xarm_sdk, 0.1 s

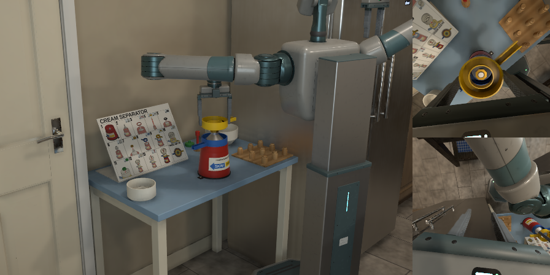R 132 -396 619, 0 0 -100, 0 100 0, 60. L 402 263 240, -1 -1 -100, -35 -94 1, 119. Base. Camera -1439 1388 883, 82 -48 -32, -51 -86 0
right.set_servo_cartesian([131.7, -395.7, 618.7, 179.9, -0.2, 180.0])
right.set_gripper_position(397)
left.set_servo_cartesian([401.7, 263.2, 239.8, 179.4, 0.1, -20.6])
left.set_gripper_position(787)
base.move(0.0, 0.0, 0.0)

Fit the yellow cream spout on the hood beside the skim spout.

right.set_servo_cartesian([131.8, -395.6, 618.6, 179.9, -0.1, 180.0])
left.set_servo_cartesian([401.6, 263.0, 235.5, 179.4, 0.0, -20.6])
left.set_gripper_position(744)
base.move(0.0, -0.1, 0.0)
